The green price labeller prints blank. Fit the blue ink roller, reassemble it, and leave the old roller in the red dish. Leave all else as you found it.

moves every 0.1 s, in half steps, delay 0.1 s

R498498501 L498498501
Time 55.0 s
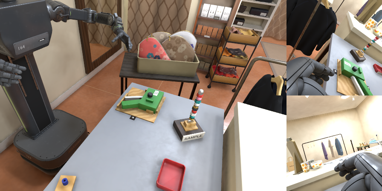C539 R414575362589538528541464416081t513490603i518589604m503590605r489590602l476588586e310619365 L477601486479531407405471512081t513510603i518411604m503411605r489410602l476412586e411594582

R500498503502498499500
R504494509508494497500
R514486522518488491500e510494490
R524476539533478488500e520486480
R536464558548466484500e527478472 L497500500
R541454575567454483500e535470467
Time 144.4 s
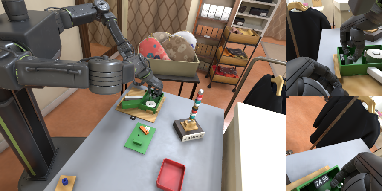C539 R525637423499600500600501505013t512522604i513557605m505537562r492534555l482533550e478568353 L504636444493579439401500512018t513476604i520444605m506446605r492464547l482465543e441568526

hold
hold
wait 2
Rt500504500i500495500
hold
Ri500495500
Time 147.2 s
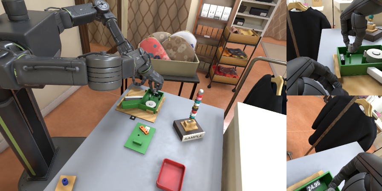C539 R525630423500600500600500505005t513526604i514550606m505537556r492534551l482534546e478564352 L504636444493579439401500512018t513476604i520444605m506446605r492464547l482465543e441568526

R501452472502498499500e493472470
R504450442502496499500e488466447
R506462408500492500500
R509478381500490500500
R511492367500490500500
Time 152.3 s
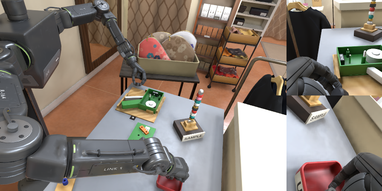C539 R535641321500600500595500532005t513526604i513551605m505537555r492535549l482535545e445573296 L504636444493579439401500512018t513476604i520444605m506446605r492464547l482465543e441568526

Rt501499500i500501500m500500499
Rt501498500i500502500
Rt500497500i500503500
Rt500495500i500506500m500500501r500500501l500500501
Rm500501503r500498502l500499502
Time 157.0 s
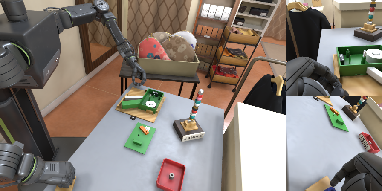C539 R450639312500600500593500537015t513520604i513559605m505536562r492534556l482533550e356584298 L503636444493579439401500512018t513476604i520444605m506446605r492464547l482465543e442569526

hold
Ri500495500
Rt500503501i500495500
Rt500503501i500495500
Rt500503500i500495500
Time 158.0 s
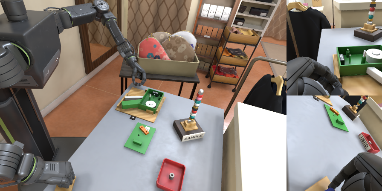C539 R450639312500600500593500537004t512526605i513550606m505536562r492534555l482533550e356584298 L503636444493579439401500512018t513476604i520444605m506446605r492464547l482465543e442569526

hold
R498492501t501512497m500500497r500500498l501501498
R498482501r500500498l500500498
R498472501m500500497r500500498l500500498
R498468501
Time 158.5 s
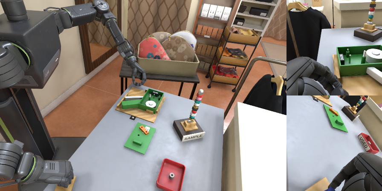C539 R450638312500600500593500537003t512527604i513549605m506537558r492534552l482534546e356584298 L504636444493579439401500512018t513476604i520444605m506446605r492464547l482465543e442569526

R498472501m500500497r500500498l500500498
hold
hold
Rt502512496m500501498r499501498l500501499
hold
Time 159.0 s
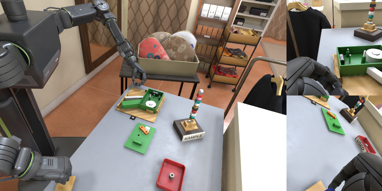C539 R450633312500600500593500537003t512527604i513549605m506537555r492534549l482533544e356583298 L504636444493579439401500512018t513476604i520444605m506446605r492464547l482465543e442569526

hold
R498484501
R500466503
R512442509m500500499r500501499l500501499e513496490
R529430518500502500500e535496477
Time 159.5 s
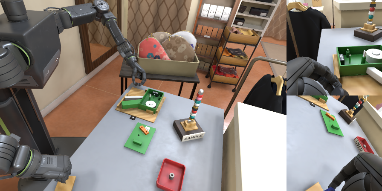C539 R450630312500600500593500537004t513527604i513550605m506538553r491535548l482534543e356583298 L504636444493579439401500512018t513476604i520444605m506446605r492464547l482465543e442569526

R559440536500504500500e568492454
R585462551500506500500e606484438
R605482561500508500500e634478432
R612492566500508500500e653478441
R614496570502510499500e660474453
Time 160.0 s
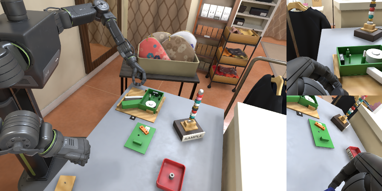C539 R466621321499600500594501534004t513527604i513550605m506538552r491535547l482535543e371580289 L504636444493579439401500512018t513476604i520444605m506446605r492464547l482465543e442569526

R614498570500510497500e664472470
R614498572500510497500
R612498576499508498500
R608500582499508498500
R603500588499508498500
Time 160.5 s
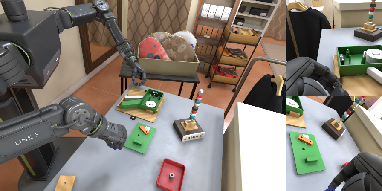C539 R487621334499600500596501528004t513527604i513550605m506538552r491535547l482535543e405574282 L504636444493579439401500512018t513476604i520444605m506446605r492464547l482465543e441569526

R595500594500510497500
R588498601500510497500
R578498609500510497500e637474563
R570498615500510497500e629474573
R561500619500510497500
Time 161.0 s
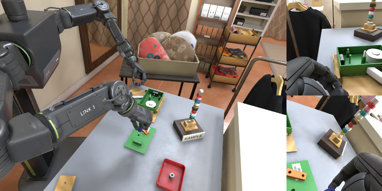C539 R509621356499600500598501521004t513527604i513550605m506538552r491535547l482535543e436568291 L504636444493579439401500512018t513476604i520444605m506446605r492464547l482465543e441569526

R552500623499510498500
R543500628499510498500
R534500629500508500500
R526498632502508499500e587494610
R519498633502508499500e576492613
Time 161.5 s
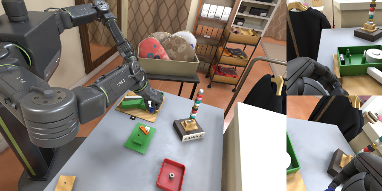C539 R519621379499600499599501515004t513527604i513550605m506538552r491535547l482535543e460565309 L504636444493579439401500512018t513476604i520444605m506446605r492464547l482465543e441569526

R518498634500508497500
R518500634500508497500
R516500632502508499500e550492630
R516504628502508499500e539486633
R512518606502508499500e526492612
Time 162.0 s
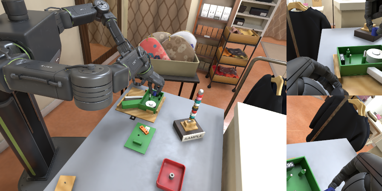C539 R523621410499600500600501508004t513527604i513550605m506538552r491535547l482535543e474564334 L504636444493579439401500512018t513476604i520444605m506446605r492464547l482465543e441569526

R510534580
R503544545
R502542519
R500528503
R499514498
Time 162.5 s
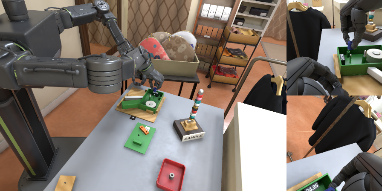C539 R525628423500600500600500505004t513527604i513550605m506538552r491535547l482535543e478565351 L504636444493579439401500512018t513476604i520444605m506446605r492464547l482465543e441569526

hold
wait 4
R498498497
R499498496
hold
hold
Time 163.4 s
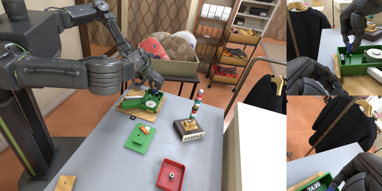C539 R525630423500600500600500505004t513527604i513550605m506538552r491535547l482535543e478567351 L504636444493579439401500512018t513476604i520444605m506446605r492464547l482465543e441569526

R498500497
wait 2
R498506497
R496512498
R496516498
R496514498
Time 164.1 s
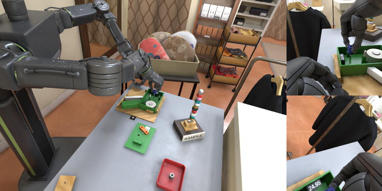C539 R525631423500600500600500505004t513527604i513550605m506538552r491535547l482535543e478567351 L504636444493579439401500512018t513476604i520444605m506446605r492464547l482465543e441569526

R499512498
R499510498
hold
hold
hold
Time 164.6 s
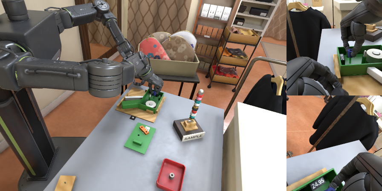C539 R525634423500600500600500505004t513527604i513550605m506538552r491535547l482535543e478569351 L504636444493579439401500512018t513476604i520444605m506446605r492464547l482465543e441569526

hold
R498506497
R498514497
R499522498
R497524500
R497522500
R496518498
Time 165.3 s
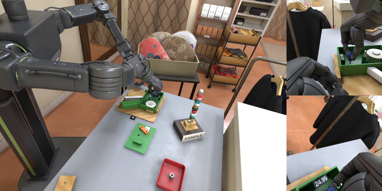C539 R525637423500600500600500505004t513527604i513550605m506538552r491535547l482535543e478571352 L504636444493579439401500512018t513476604i520444605m506446605r492464547l482465543e441569526

R498510497
hold
hold
R499500498
hold
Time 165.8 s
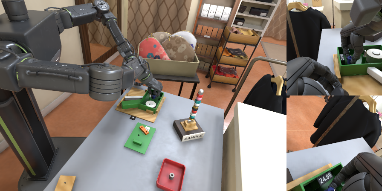C539 R525639423500600500600500505004t513527604i513550605m506538552r491535547l482535543e478573352 L504636444493579439401500512018t513476604i520444605m506446605r492464547l482465543e441569526

hold
Rt500506498i501494498
Rt500501500i500500501
Rt500499500i500501500
Rt500498500i500501500
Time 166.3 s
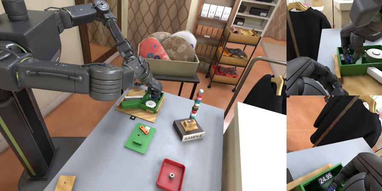C539 R525639423500600500600500505005t513527604i513550605m506538552r491535547l482535543e478573352 L504636444493579439401500512018t513476604i520444605m506446605r492464547l482465543e441569526

Rt500498500i500502499
Rt501497500i500503500
Rt501497500i500504500
Rt500498500m500499504r500498502l500499501
Ri500503500m500498506r500499505l501498504
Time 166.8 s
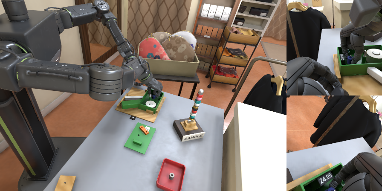C539 R525639423500600500600500505010t513523604i513554605m506538552r491535547l482535543e478573352 L504636444493579439401500512018t513476604i520444605m506446605r492464547l482465543e441569526

Rm500499507l500499503
R499490498t500499500m500500505r500500503l500499505
R499474498m499501503r500500502
R498450497l501499503e500466500
R498424497m500500502r500500502e498454494
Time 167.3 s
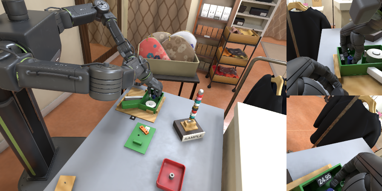C539 R525638423500600500600500505012t513522604i513557605m506536560r492534552l482533548e478572352 L504636444493579439401500512018t513476604i520444605m506446605r492464547l482465543e441569526

R493414488496498498500
R491422472489492496500r500500502l500500501
R485444449481486494500e487436470
R481470427473478490500e483438458
R477486412467474489500e481448452
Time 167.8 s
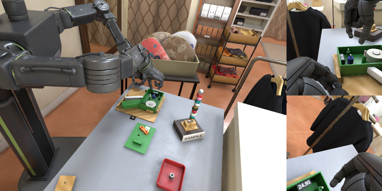C539 R524624419502600495600498509013t513522604i513557605m506536562r492534555l482533550e477562348 L504636444493579439401500512018t513476604i520444605m506446605r492464547l482465543e441569526

R474496405464472489500e479464441
R473500400464472489500e477474440
R473500400463472487500
R473500400463470487500
R473500400462470489500
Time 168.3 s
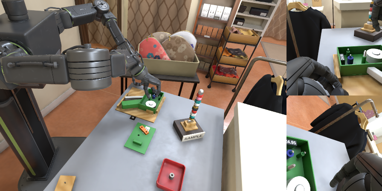C539 R520622401513596475596494527013t513522604i513557605m506536562r492534555l482533550e472553336 L504636444493579439401500512018t513476604i520444605m506446605r492464547l482465543e441569526

R473502400462472489500
R472502402462472489500
R473508408463472487500
R475518416464472489500
R481534432471478492500
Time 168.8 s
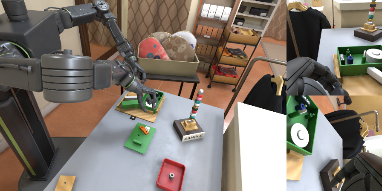C539 R515622378530583454586497550013t513522604i513557605m506536562r492534555l482533550e465551321 L504636444493579439401500512018t513476604i520444605m506446605r492464547l482465543e441569526

R486554451
R491564472
R495560486
R496544495
hold
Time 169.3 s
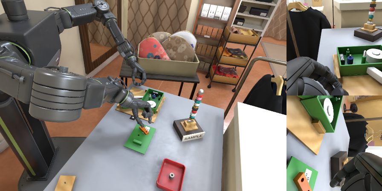C539 R513632368538576447581500559013t513522604i513557605m506536562r492534555l482533550e463557316 L504636444493579439401500512018t513476604i520444605m506446605r492464547l482465543e441569526

R497510500
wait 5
R498498501
hold
hold
hold
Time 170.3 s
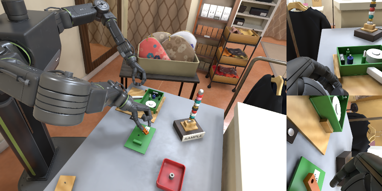C539 R513635368538576447581500558013t513522604i513557605m506536562r492534555l482533550e464559316 L504636444493579439401500512018t513476604i520444605m506446605r492464547l482465543e441569526

R497512500500494500500e496526488
R497524500500490500500e493542480
R496534498
R498534497
R499524498
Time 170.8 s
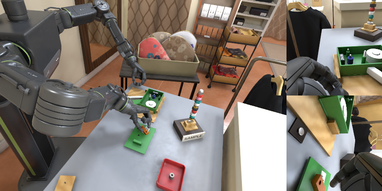C539 R513638368540576448579501562013t513522604i513557605m506536562r492534555l482533550e463564314 L504636444493579439401500512018t513476604i520444605m506446605r492464547l482465543e441569526

hold
hold
R497500500500498500500
hold
hold
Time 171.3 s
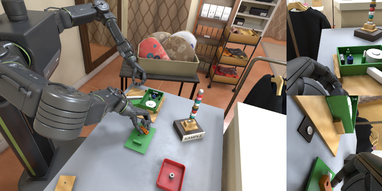C539 R513641368541576449578500562013t513521604i513557605m506536562r492534555l482533550e463566314 L503636444493579439401500512018t513476604i520444605m506446605r492464547l482465543e441569526

Ri499500500
Rt500505500i500495500
hold
Ri500495500
Rt500504500i501494500
Rt500504500i501494500
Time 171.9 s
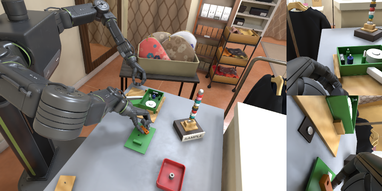C539 R513641368541576449578500563007t512526604i513554606m506536562r492534555l482533550e463566314 L504636444493579439401500512018t513476604i520444605m506446605r492464547l482465543e441569526

Rt500501500i500496500
Rt501504499i501494498
Rt501509497i502490496m500500498r500500498l500500498
Rt501512496i502487495m500500497l501500498
Rt501512496r500500498
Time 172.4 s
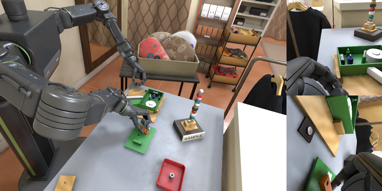C539 R513641368541576449578500563004t513527604i513551605m506536561r492534554l482533549e463566314 L504636444493579439401500512018t513476604i520444605m506446605r492464547l482465543e441569526

R497496500t501512496i502487496m500500497r500500498l501501498
R499486498m500500497r500500498l501500498
R499476498t501510497i502489497r500500498l500500498
R499470498t500507498i501493498m500500497r500500498l500500498
R497474500t501505499i501494498r500500498
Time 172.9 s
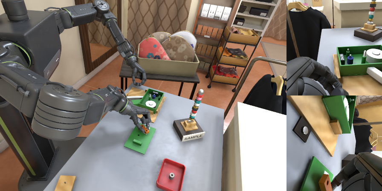C539 R513639368541576449578500563004t513527604i513551606m506537557r492534551l482533546e463565313 L504636444493579439401500512018t513476604i520444605m506446605r492464547l482465543e441569526

Rr500501498l500501499
Rr500501499
Rm500500501
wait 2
R497484500
R500468503
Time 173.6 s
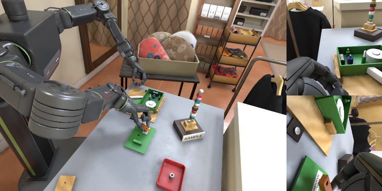C539 R513637368541576449578501563005t513526605i513551605m506537556r492535549l482534545e462563312 L504636444493579439401500512018t513476604i520444605m506446605r492464547l482465543e441569526

R504444515500498500500e497464502
R509430533499492498500e502456513
R517440567499482498500e519462536
R526462595500474500500e533474555
R533482615500468500500e545484577
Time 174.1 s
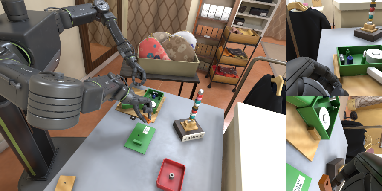C539 R514628371542575450576500565005t513526605i513551605m506537556r492535549l482534545e462557314 L504636444493579439401500512018t513476604i520444605m506446605r492464547l482465543e441569526

R535494624500466500500t500508498e545492581
R536496625500464500500t500509497i501493498e542498583
R534498627502464499500t500510497i501491497m500501499r500501499l500500499e539506586
R536498625502464499500t501511497i502490497m500501498l500501499e535508587
R535502624502464499500i502488496r500501498e530508587
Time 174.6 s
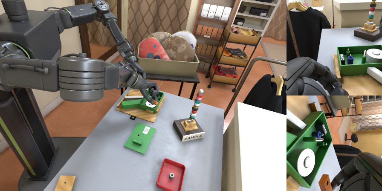C539 R523624398553575461558501581004t512527604i513551606m506537556r492535549l482534545e471555331 L504636444493579439401500512018t513476604i520444605m506446605r492464547l482465543e441569526

R531512609502468499500t502512496i502487496m500500498l500501499
R526524588502474499500
R515534556502482499500l500500499
R506538528
R502528509
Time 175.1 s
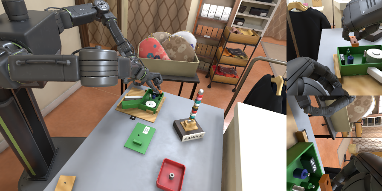C539 R529628420560575473540501592004t513527604i513551606m506537553r492536547l482535543e476558346 L504636444493579439401500512018t513476604i520444605m506446605r492464547l482465543e441569526

Rt500509497i501491497
Rt500506498i501494498
Rm500500501r500500501l501499501
Rt501506499m500500502r500500502l501499502
Rr500499502
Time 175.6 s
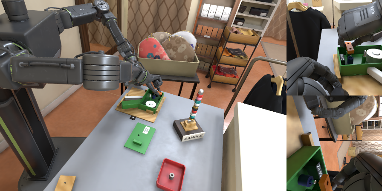C539 R529631421561575474538501592005t513527604i513551606m506537553r492536547l482535543e477562347 L504636444493579439401500512018t513476604i520444605m506446605r492464547l482465543e441569526

hold
hold
R498498497
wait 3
R499504496498500501500
R499510496
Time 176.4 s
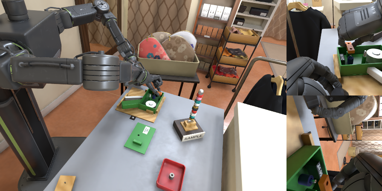C539 R529631421561575474538501592005t513527605i513551606m506537555r492535549l482534545e477562347 L504636444493579439401500512018t513476604i520444605m506446605r492464547l482465543e441569526

R499514498
R499512498
R499510498
R499510498
hold
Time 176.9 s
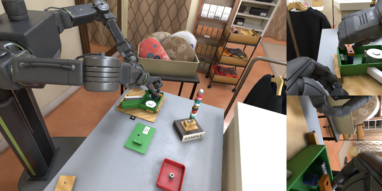C539 R530634421560575474538502592005t513527605i513551606m506537555r492535549l482534545e477563347 L504636444493579439401500512018t513476604i520444605m506446605r492464547l482465543e441569526

hold
hold
hold
R496504498
R496508498
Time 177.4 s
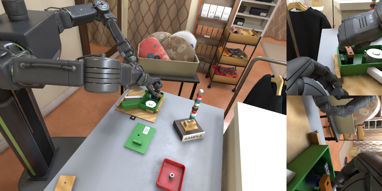C539 R530635421560575474538502592005t513527605i513551606m506537555r492535549l482534545e477564347 L504636444493579439401500512018t513476604i520444605m506446605r492464547l482465543e441569526

hold
R499504498
hold
hold
Rt500505499i500496499m500500501
Rt500502500i500499500
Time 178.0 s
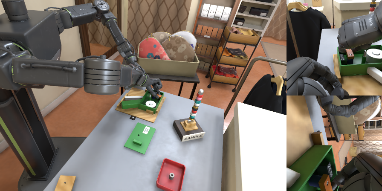C539 R530636421560575474538502592005t513527605i513551606m506537555r492535549l482534545e477565348 L504636444493579439401500512018t513476604i520444605m506446605r492464547l482465543e441569526

Rt500499500i500501500m500500499
Rt500499500i500501500m500500499
Rt500498500i500502500
Rt501497500i500502500
Rt501496500i500504500
Rt500498500m500500502r500500502l500500501
Rm499501503r500499504l500500502
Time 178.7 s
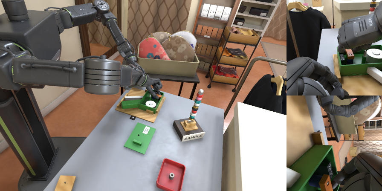C539 R530636421560575474538502592011t513523605i513555606m506537555r492535549l482534545e477565348 L504636444493579439401500512018t513476604i520444605m506446605r492464547l482465543e441569526

Rm499500505l500500503
R499496498m500500502r500499503
R499484498i500500499m500500502
R498468497m500500502l500500501
R493446488r500500501e492454489
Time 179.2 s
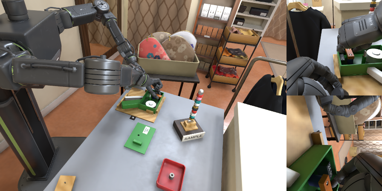C539 R530636421560575474538502592013t513522605i513557606m505537559r492533554l482534548e477565347 L504636444493579439401500512018t513476604i520444605m506446605r492464547l482465543e441569526

R487432472l500499502
R477442440m500500501
R465464409
R457486385
R454496375m500499501e450492380
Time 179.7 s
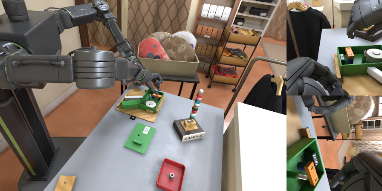C539 R528626415560575474538501592012t513522605i513557605m505537561r492533555l482533550e474556339 L503636444493579439401500512018t513476604i520444605m506446605r492464547l482465543e441569526

R453500373e443496383
R451500374500498500500e430510380
R452500376e419528378
R451500374e404544374
R453500373e390548380
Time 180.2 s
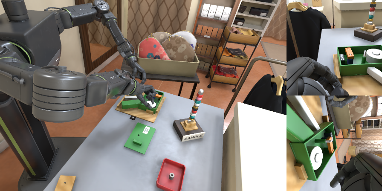C539 R517625388561575475537501593012t513522605i513557605m505536562r492533555l482533550e461557313 L504636444493579439401500512018t513476604i520444605m506446605r492464547l482465543e441569526

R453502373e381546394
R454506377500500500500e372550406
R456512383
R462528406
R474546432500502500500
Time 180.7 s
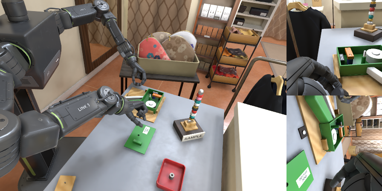C539 R509625364561575475537500593012t513522605i513557605m505536562r492533555l482533550e437567291 L504636444493579439401500512018t513476604i520444605m506446605r492464547l482465543e441569526

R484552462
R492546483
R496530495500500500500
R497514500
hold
